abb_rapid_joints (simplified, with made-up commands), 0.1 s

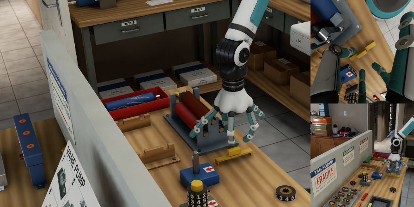R joints -23 36 104 0 40 -67, 550 207 86, 0 0 -100, 0 100 0, 58, tips 0 -40 147, 112 -37 129, 21 29 147, -20 28 147, -112 -36 129. Torso joints 751. Base. Camera 1151 1349 844, -28 -85 -45, -93 35 -8
MoveAbsJ [-22.7,35.9,103.9,0.2,40.1,-67.4], v10, fine, tool0;
g_MoveTo 57.8;
Set_thumb [0.0,-40.4,146.6];
Set_index [112.2,-36.9,129.4];
Set_middle [20.9,28.6,146.7];
Set_ring [-20.4,28.2,146.8];
Set_little [-112.4,-36.3,129.1];
Set_torso [751.4];
Set_base [0.0,0.0,0.0];

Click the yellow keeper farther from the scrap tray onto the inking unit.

MoveAbsJ [-22.7,35.8,103.9,0.2,40.1,-67.4], v10, fine, tool0;
g_MoveTo 45.3;
Set_thumb [0.0,-28.9,142.1];
Set_index [110.8,-35.9,130.7];
Set_middle [13.3,18.6,142.2];
Set_ring [-13.4,18.1,142.3];
Set_little [-112.0,-36.2,129.7];
